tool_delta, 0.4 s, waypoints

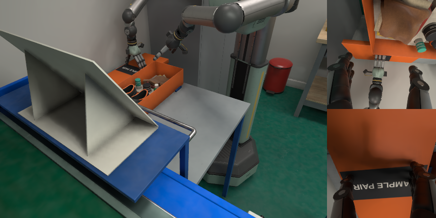R -225 663 1339, -1 100 -3, 80 -1 -59, 126, tips 0 -76 145, 23 73 147, 0 74 147, -23 74 147. L -26 516 1187, -53 75 39, -59 1 -81, 126, tips 0 76 145, 23 -74 147, 0 -74 147, -23 -74 146. Base. Camera 711, -3 61 79, 100 5 0

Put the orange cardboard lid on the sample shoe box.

R518500502500502500500t500501500i500498501m500500500r500500500 L500500500t500500500i500500500m500500500r500500500 B500500500
